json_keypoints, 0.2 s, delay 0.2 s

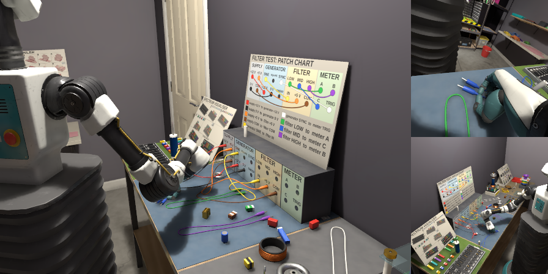R 324 -282 -4, -29 15 -95, 13 98 12, 0, tips 19 38 105, 19 52 108, 6 44 72, -10 40 64, -21 39 58. Base. Camera -745 -665 637, 93 18 -32, 18 -98 -3
{"arm": {"points": [358.1, -300.2, 109.6, 322.5, -291.8, -5.2, 325.2, -272.1, -2.8], "thumb": [18.6, 37.5, 105.3], "index": [19.0, 52.2, 108.2], "middle": [6.4, 43.6, 72.3], "ring": [-10.0, 39.8, 64.1], "little": [-21.4, 38.9, 58.2]}, "base": [0.0, 0.0, 0.000]}

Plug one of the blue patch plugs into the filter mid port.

{"arm": {"points": [357.7, -300.2, 107.2, 322.1, -291.5, -7.5, 324.8, -271.9, -5.1], "thumb": [17.7, 39.9, 104.8], "index": [19.3, 49.0, 106.6], "middle": [6.5, 43.7, 67.9], "ring": [-10.0, 39.8, 61.1], "little": [-20.3, 39.9, 54.6]}}
